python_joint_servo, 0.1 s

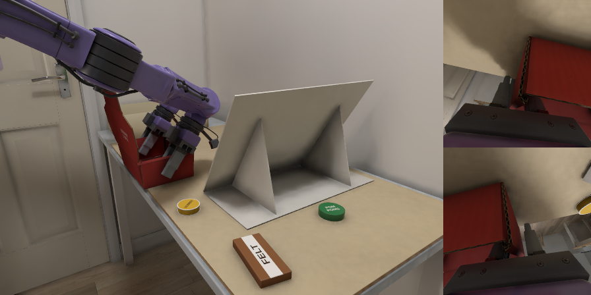R joints 60 14 95 50 44 127 -8, 455 -130 809, -61 -4 -79, 0 -100 5, 31. L joints 64 7 87 43 54 123 -4, 456 93 809, -61 5 -79, 0 -100 -6, 30. Torso joints 826. Base. Camera 220 -837 1112, 48 82 -31, 86 -51 -2
right.servo_j([1.048, 0.251, 1.660, 0.868, 0.768, 2.221, -0.138])
right.gripper.move(0.031)
left.servo_j([1.112, 0.131, 1.517, 0.758, 0.949, 2.142, -0.078])
left.gripper.move(0.030)
torso.move(0.826)
base.move(0.000, 0.000, 0.000)

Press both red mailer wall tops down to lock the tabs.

right.servo_j([1.054, 0.251, 1.634, 0.841, 0.776, 2.250, -0.175])
right.gripper.move(0.030)
left.servo_j([1.112, 0.130, 1.495, 0.732, 0.958, 2.176, -0.117])
